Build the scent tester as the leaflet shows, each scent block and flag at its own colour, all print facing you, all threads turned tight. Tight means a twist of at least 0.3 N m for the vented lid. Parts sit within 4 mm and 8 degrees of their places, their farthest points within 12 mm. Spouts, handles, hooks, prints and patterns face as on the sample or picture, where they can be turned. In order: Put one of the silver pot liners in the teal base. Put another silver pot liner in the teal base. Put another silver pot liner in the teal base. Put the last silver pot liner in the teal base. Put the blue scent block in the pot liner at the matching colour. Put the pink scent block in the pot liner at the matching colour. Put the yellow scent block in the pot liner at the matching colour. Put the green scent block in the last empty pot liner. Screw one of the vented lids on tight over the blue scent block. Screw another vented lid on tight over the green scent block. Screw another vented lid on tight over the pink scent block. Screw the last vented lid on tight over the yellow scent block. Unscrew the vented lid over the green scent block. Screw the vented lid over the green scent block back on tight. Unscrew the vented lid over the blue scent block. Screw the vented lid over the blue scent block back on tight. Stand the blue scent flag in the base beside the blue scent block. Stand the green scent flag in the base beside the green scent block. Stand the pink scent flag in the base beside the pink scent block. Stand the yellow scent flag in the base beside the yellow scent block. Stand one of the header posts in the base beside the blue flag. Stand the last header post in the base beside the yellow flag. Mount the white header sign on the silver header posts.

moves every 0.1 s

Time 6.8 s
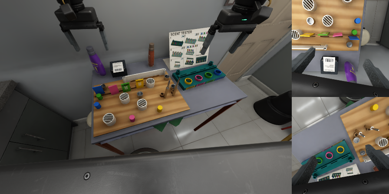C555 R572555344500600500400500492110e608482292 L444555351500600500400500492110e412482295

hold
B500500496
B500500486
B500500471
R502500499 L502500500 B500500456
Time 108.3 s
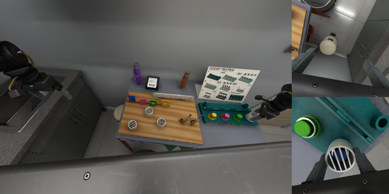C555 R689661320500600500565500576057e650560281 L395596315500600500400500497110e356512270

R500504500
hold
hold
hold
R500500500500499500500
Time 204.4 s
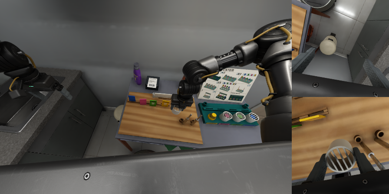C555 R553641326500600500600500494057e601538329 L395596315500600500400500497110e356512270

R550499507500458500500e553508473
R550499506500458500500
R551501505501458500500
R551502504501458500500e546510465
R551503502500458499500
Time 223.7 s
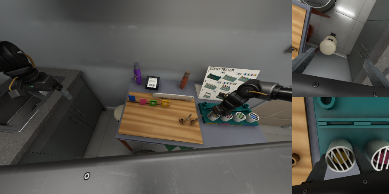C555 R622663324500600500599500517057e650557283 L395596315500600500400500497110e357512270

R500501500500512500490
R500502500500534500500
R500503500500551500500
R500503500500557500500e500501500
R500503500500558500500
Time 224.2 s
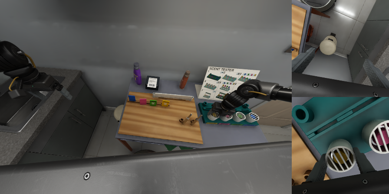C555 R622663324500600500591500459057e650558283 L395596315500600500400500497110e357512271

R500503500500558500500
R500504500500559500500
R500504500500559501500
R500504500500559501500e500501500
R500505500500559501500
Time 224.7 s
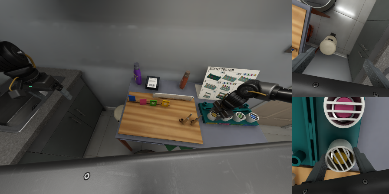C555 R623664324500600500513500401057e650559282 L395596315500600500400500497110e357512271

R500505500500558501500
R500505500500558501500
R500505500500558501500
R500506500500558501500
R500506500500559501500
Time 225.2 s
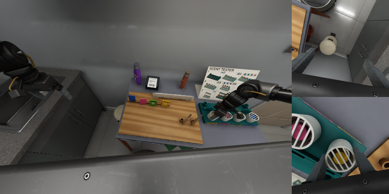C555 R623664324500600500423500436057e650561282 L395596316500600500400500497110e357512271

R500506500500558501500e500501500
R500506500500558501500
R500507500500559500500
R500507500501546500500
R500507500501525500500
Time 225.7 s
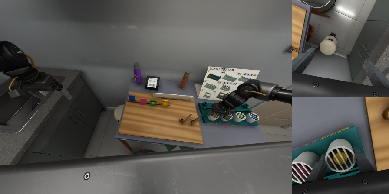C555 R623664324500600500403500526057e650561282 L395596316500600500400500497110e357512271

hold
hold
hold
R500506500501504500513
hold
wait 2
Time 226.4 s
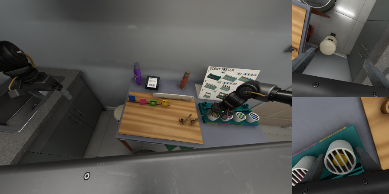C555 R622665323500600500405500532070e650562281 L395596315500600500400500497110e356512270

hold
hold
R500493500
R500483500
R501473500
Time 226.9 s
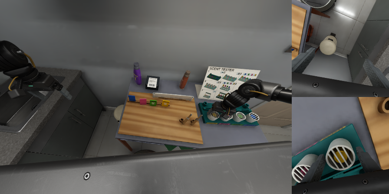C555 R622661323500600501406500533070e651561280 L395596315500600500400500497110e357512270

R504469500500502500500
R513469499499507500500
R525471499499515501500
R538477498500522501500
R548485497500527500500
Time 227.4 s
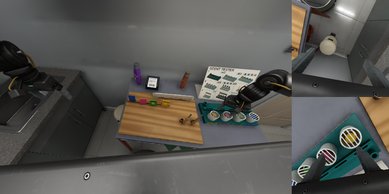C555 R634647323500600500416499554070e655555272 L395596315500600500400500497110e357512270

R554494497500529500500
R555502497500530500500
R553510497500529500500
R551516497500528499500
R543519498500522499500
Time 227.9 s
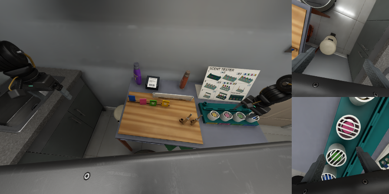C555 R661650321500600500453500588070e656555267 L395596315500600500400500497110e356512270

R529518498500514499500
R515513499500506499500
R506506500
R501502500500500500500
hold
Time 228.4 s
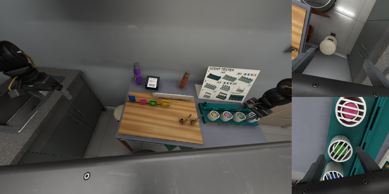C555 R667655321500600500461500592070e655557269 L395596315500600500400500497110e357512270

hold
R500508500
R500517500e498502508
R500522500
R500520501500500500460
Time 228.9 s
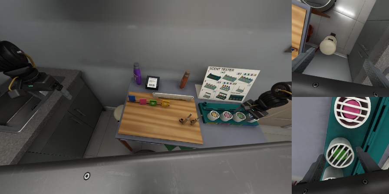C555 R667662321500600500461500592070e654558271 L395596315500600500400500497110e356512270

R500513499500500500460
R500505500500500500460
R499501500501500500490
R499501500501500500490
R499504500500500500490
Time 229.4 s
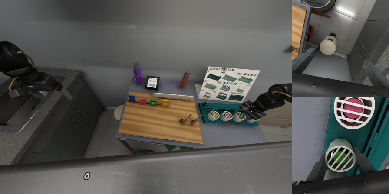C555 R667664321500600500461500592057e654559272 L395596315500600500400500497110e356512270

R499506500501498500500
R499507500501489500500
R499507500501475500500
R499507500500457500500
R499506500501443500500
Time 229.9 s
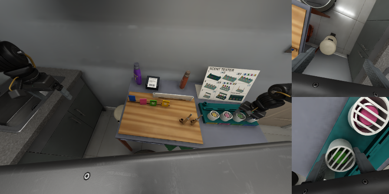C555 R667664322500600500427500569057e654559273 L395596316500600500400500497110e357512271

R499506500501436500500
R500506500501436500500
R500506500500436500500
R500506500500435500500e499497503
R500505500500435500500e499496501
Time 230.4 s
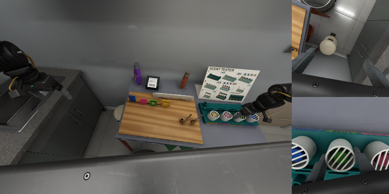C555 R667663322500600500406500465057e654558274 L395596316500600500400500497110e357512271

R500505500500435500500e500498503
R500505500500435500500e499497501
R500505500500435500500
R500505500500436500500
R500504500500435500500
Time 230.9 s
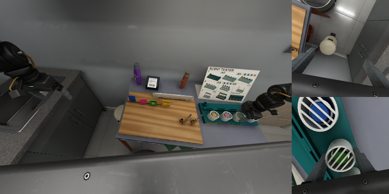C555 R667664322500600500491500400057e654557274 L395596316500600500400500497110e357512271

R500504500500435500500
R500504500500435500500
R500504500500435500500
R500504500500436500500
R500504500500436500500
